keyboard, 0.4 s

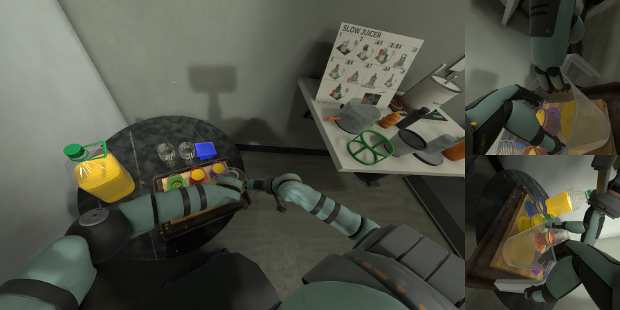R 175 609 249, 7 93 36, -99 2 13, 45, tips 12 10 105, 18 67 106, 4 69 106. L 84 605 257, -12 99 6, -37 1 -93, 79, tips 13 5 105, 18 -88 105, 4 -85 106. Base. Head -29 39. Camera 1172, 14 83 54, 99 -16 0

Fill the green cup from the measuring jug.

R> x15 L> thumb 0 3 -3 middle -1 -3 -2
